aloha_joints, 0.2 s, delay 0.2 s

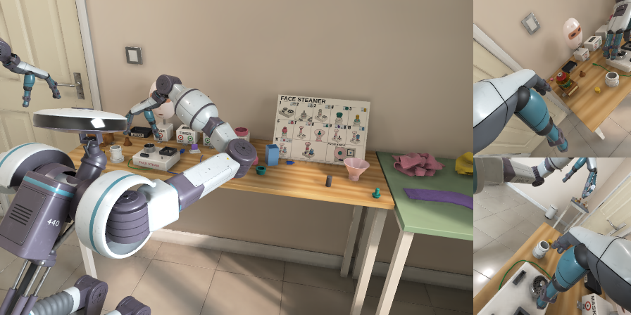R joints 132 15 -63 96 111 -81 -26, 635 191 135, -4 6 -100, -35 94 7, 119, tips 21 -13 152, 33 129 154, 9 125 155. L joints -33 80 131 117 102 -105 20, 447 556 275, 0 0 -100, -100 0 0, 119, tips 21 14 152, 30 -130 154, 6 -130 154. Torso joints 146. Base. Camera -417 -834 722, 79 41 -44, 47 -88 3
[-0.575, 1.392, 2.295, 2.039, 1.786, -1.827, 0.342, 1.00, 0.021, 0.014, 0.152, 0.030, -0.130, 0.154, 0.006, -0.130, 0.154, 2.297, 0.263, -1.094, 1.676, 1.937, -1.412, -0.451, 1.00, 0.021, -0.013, 0.152, 0.033, 0.129, 0.154, 0.009, 0.125, 0.155, 0.146, 0.000, 0.000, 0.000]

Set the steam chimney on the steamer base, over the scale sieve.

[-0.575, 1.391, 2.295, 2.038, 1.786, -1.826, 0.342, 1.00, 0.021, 0.014, 0.152, 0.030, -0.130, 0.154, 0.006, -0.130, 0.154, 2.303, 0.256, -1.095, 1.679, 1.932, -1.406, -0.433, 0.94, 0.021, -0.007, 0.153, 0.034, 0.123, 0.154, 0.009, 0.123, 0.154, 0.146, 0.000, 0.000, 0.000]
